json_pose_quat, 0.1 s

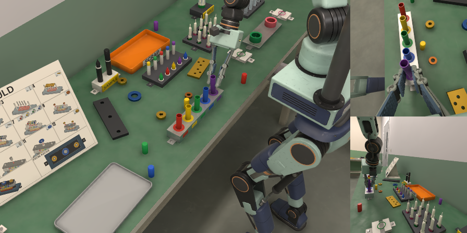R 300 181 88, -14 48 -87, 96 26 -1, 17. Base. Camera -388 1126 1051, 48 -52 -70, -73 -68 1
{"arm": {"position": [0.300, 0.181, 0.088], "rotation": [0.209, -0.587, -0.767, -0.152], "gripper": 0.017}, "base": [0.000, 0.000, 0.000]}

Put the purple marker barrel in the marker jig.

{"arm": {"position": [0.299, 0.182, 0.087], "rotation": [0.208, -0.586, -0.767, -0.157], "gripper": 0.009}}
